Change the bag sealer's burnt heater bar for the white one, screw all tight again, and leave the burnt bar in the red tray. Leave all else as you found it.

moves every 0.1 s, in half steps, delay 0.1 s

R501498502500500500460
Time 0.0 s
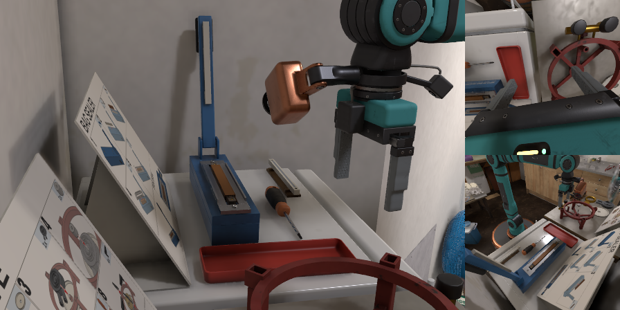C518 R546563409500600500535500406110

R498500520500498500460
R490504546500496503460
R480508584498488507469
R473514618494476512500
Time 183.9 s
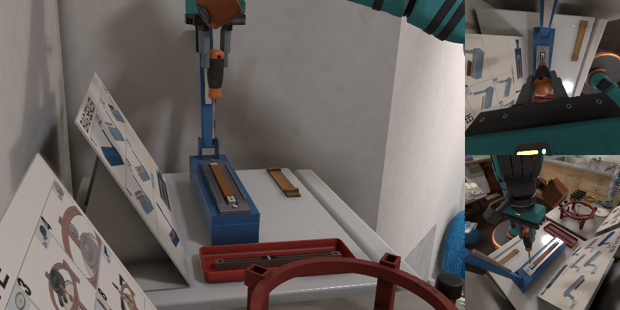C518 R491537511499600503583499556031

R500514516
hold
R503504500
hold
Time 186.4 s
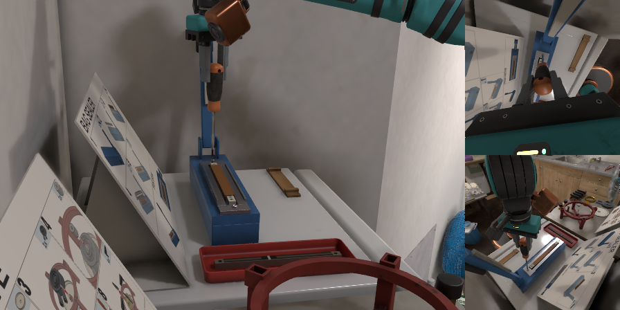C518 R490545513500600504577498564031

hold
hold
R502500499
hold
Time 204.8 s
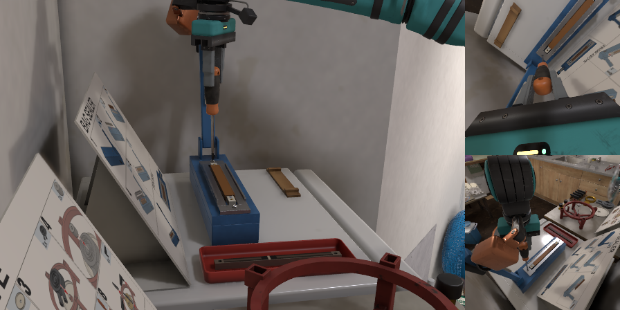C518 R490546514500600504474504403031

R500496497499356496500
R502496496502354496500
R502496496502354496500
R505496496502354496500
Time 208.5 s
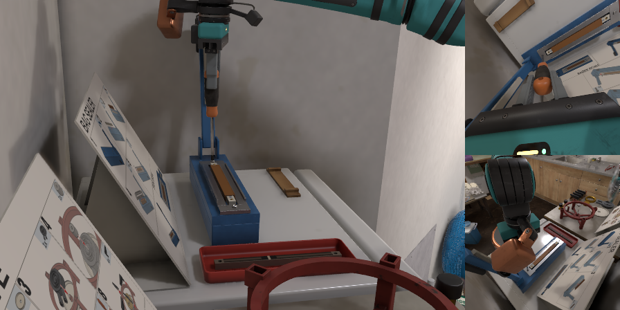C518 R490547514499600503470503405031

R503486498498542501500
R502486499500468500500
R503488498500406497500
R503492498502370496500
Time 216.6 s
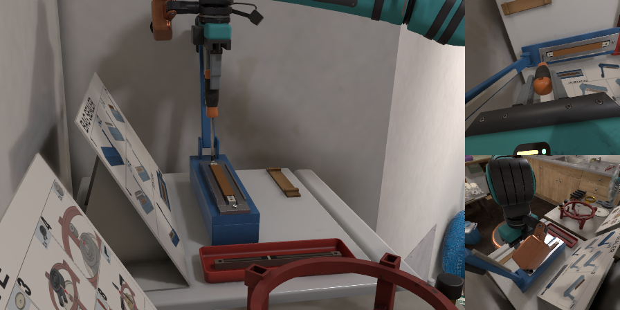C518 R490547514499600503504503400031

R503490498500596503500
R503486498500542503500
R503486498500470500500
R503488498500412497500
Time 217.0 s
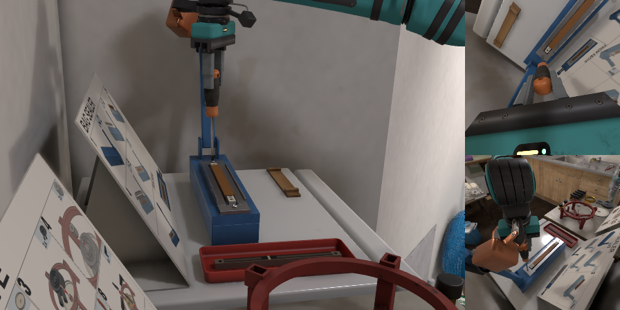C518 R490547514499600504457503410031

R502494499502376496500
R500496497502362496500
R502496496500360497500
R505496496499360496500
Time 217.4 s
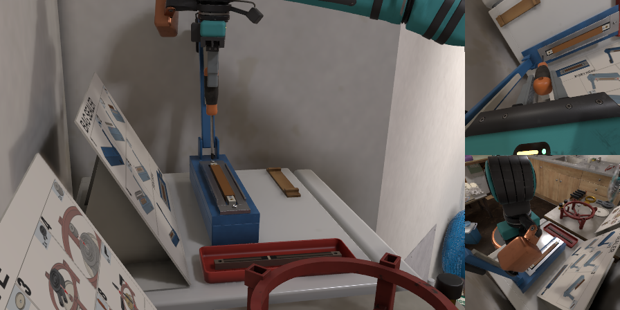C518 R490546514499600504520504402031

R505496496501360494500
R503500498501372494500
R503506498500406497500
R503510498499446498500
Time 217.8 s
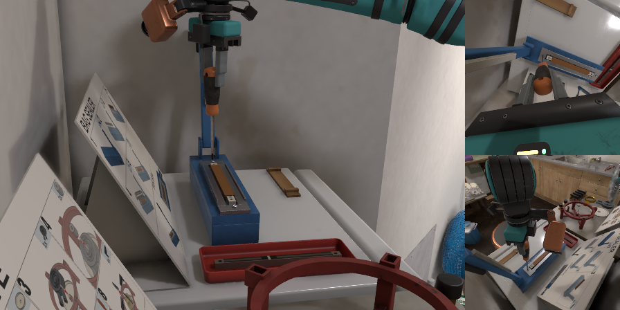C518 R490546513499600504582503442031

hold
R503502498500492500500
hold
hold
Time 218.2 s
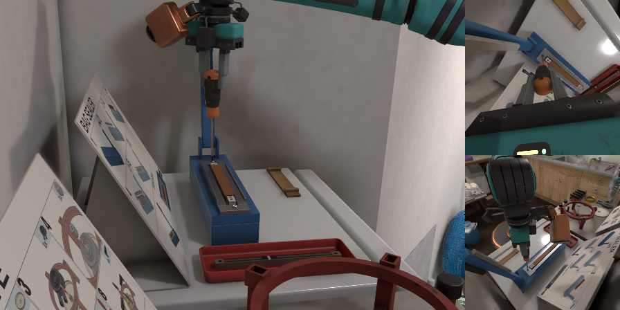C518 R490547513499600504590502456031

hold
R502500499498540501500
R503502500497578502500
R503502500498612504500
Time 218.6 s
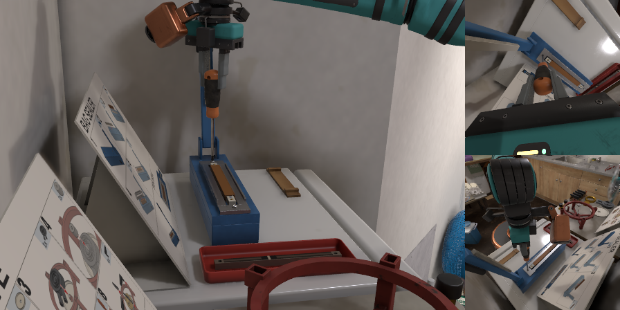C518 R490547513499600504582503443031

R503502500498622504500
R503502500498626504500
R503502500498628504500
R503502500498628504500
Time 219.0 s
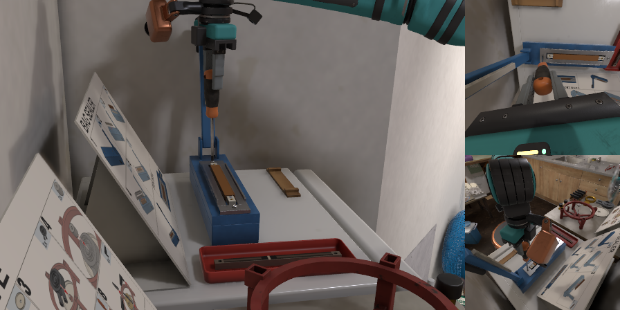C518 R490547514499600503529504404031

R503502500498622504500
R503502498498590501500
R503502498498554501500
hold
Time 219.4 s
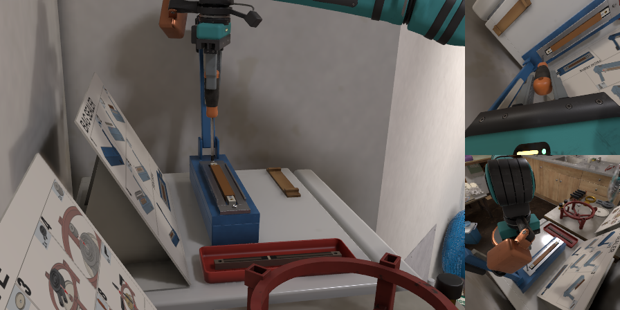C518 R490547514499600504476503403031

hold
hold
hold
R502500499499492498507
R502496499499482498500
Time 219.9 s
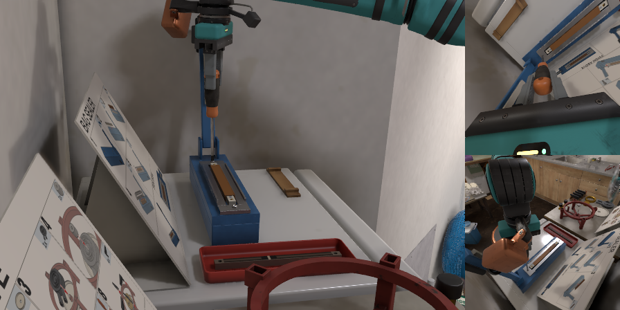C518 R490547514499600504474503404031

R502496499499480498500
R503492498
R503480498
R506466495500496503500
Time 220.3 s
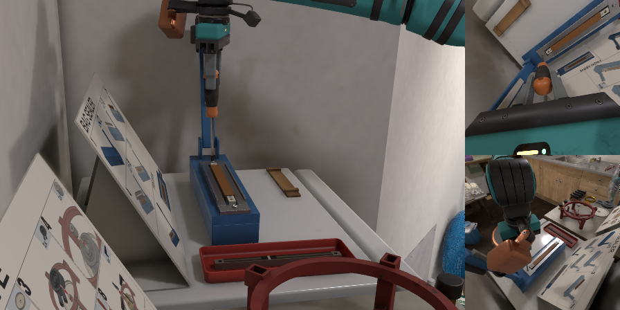C518 R490547514500600503482503402031

R522460483499482506500
R541462468500464510500
R567472450499442518500
R582484439497428522500
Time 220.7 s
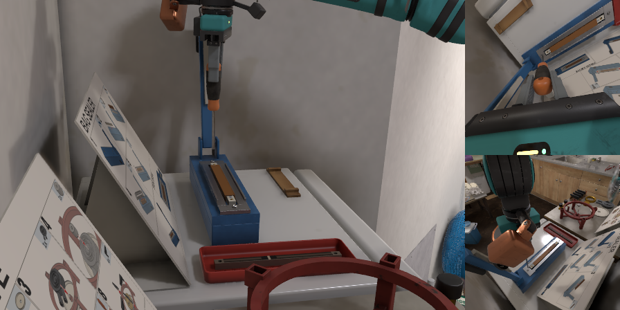C518 R493542511496600503494503400031

R592496436494418525500
R593504437490412526500
R592512443487406525500
R590518447483402526500
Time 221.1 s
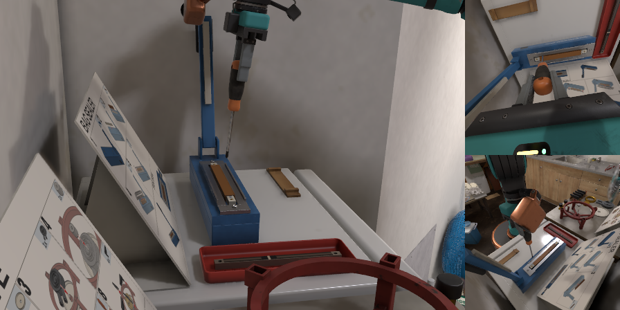C518 R507542501483598495538502407031

R583526450479398524500
R576534451473396521500
R564544452470394516500
R553552451467392513500
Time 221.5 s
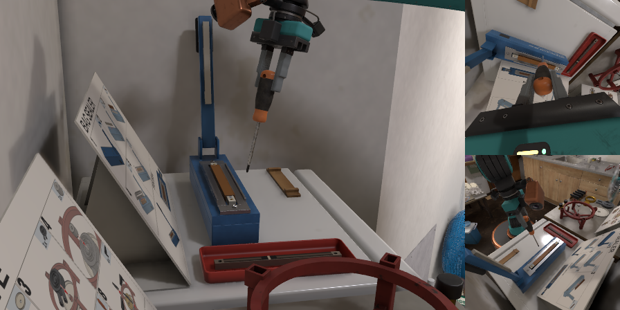C518 R520546493479594472581501442031

R541562448465394510500
R529572447465400504500
R519580450470416501500
R512584457476434499500
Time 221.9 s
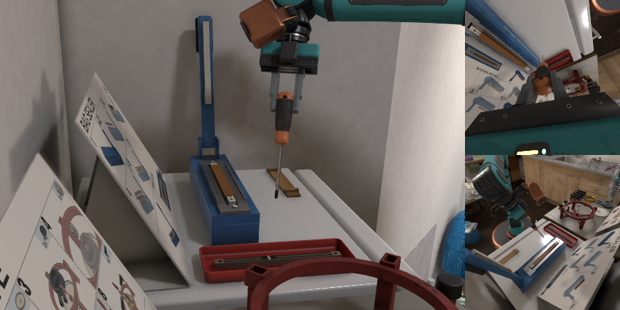C518 R526557485497586449600501495031

R508580471485458497500
R505572486490476497500
R499560506
R495554527497496500500
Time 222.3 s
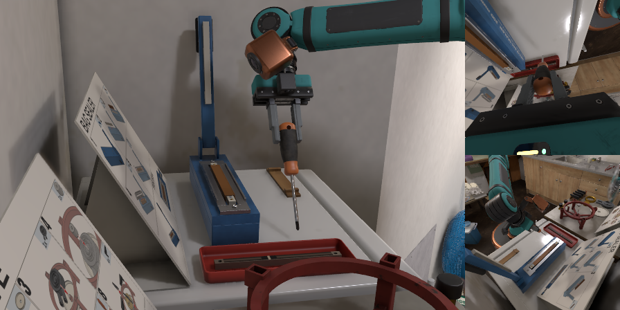C518 R527570481511581442598500519031

R491560547497500500500
R490572561496500498507
R488586565496500498500
R488594560496500498500
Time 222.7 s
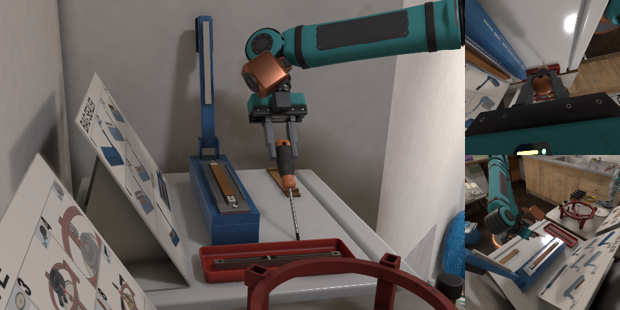C518 R525580488512579440598500520032

R491602550496500501500
R494602541497500500500
R497588528497500500500
R500566516
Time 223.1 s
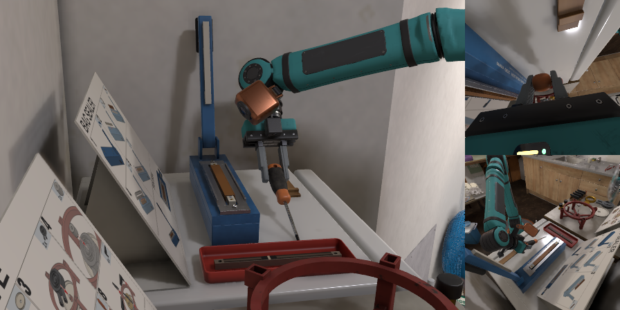C518 R524596496513577438598500520032

R501544507
R502526503500500500500
hold
R503504500
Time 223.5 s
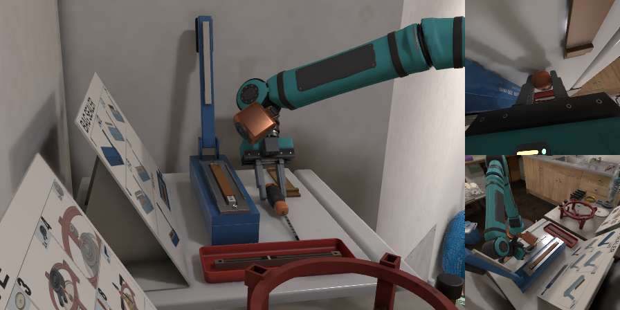C518 R523604498513576437598500520032

hold
hold
hold
R502498499501500502514
hold
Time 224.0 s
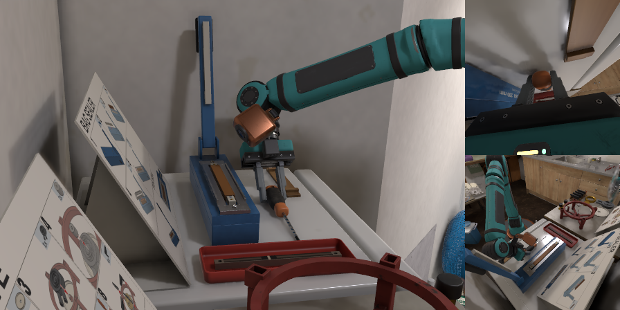C518 R523604498513576437598500520032

hold
hold
R503490500
R503480500
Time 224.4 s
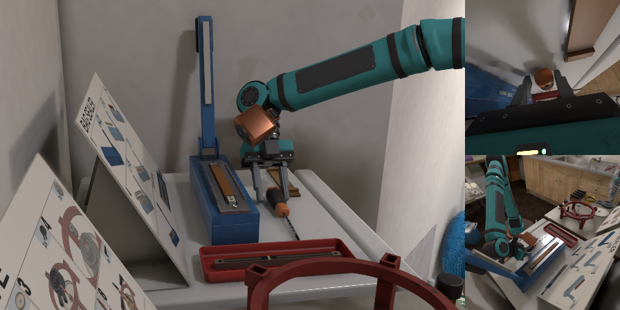C518 R523605498513577437598500520046

R503462500
R502446499
R503418498
R508390497
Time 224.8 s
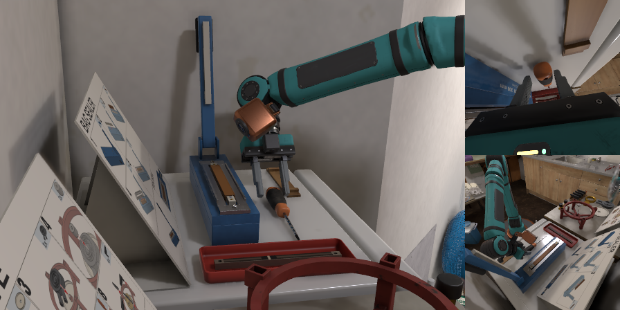C518 R523599498513577437598500520046

R516366495
R527356492
R541356488
R560364483
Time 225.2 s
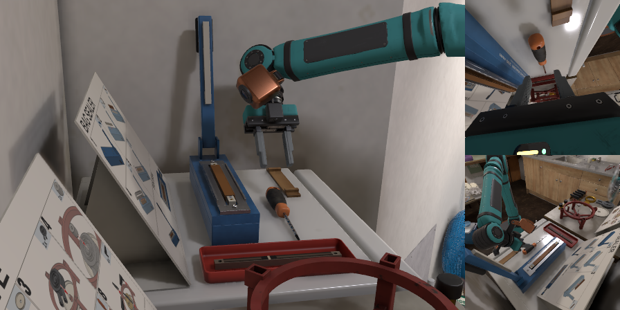C518 R526579497512577437598501520046

R572388479
R574422478
R562458482
R543488487
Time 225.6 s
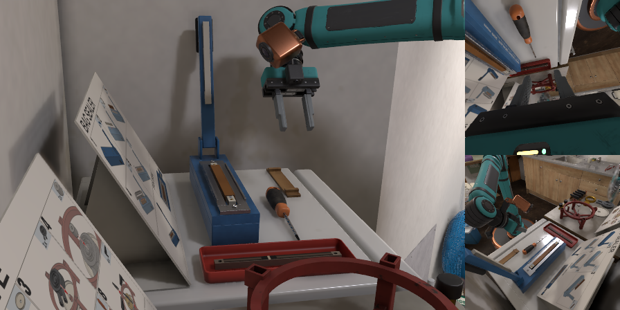C518 R536562495512577437598501520046

R527502492
hold
hold
hold
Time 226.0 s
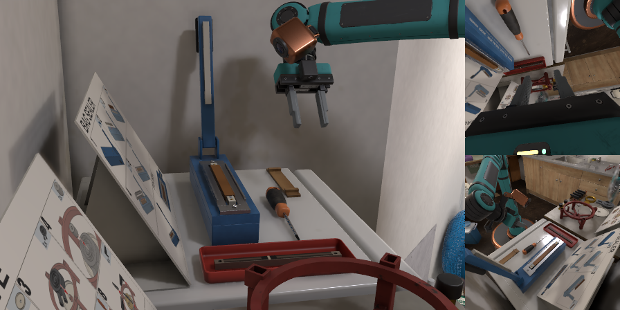C518 R540562493513577437598500520046

hold
hold
hold
hold
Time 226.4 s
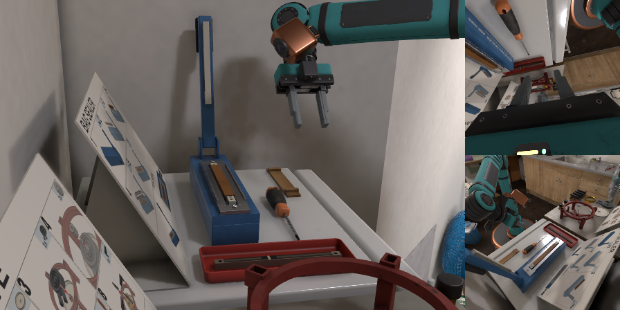C518 R540562493513577437598500520046

hold
hold
hold
hold
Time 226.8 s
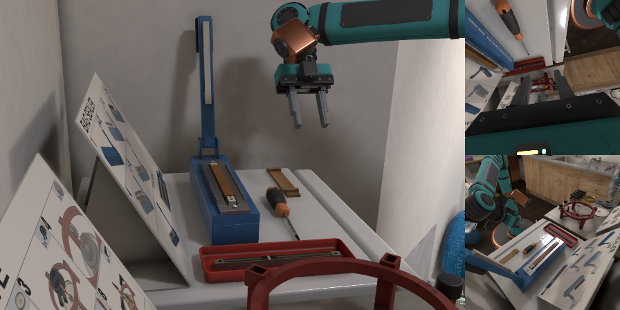C518 R540562493513577437598500520046

done
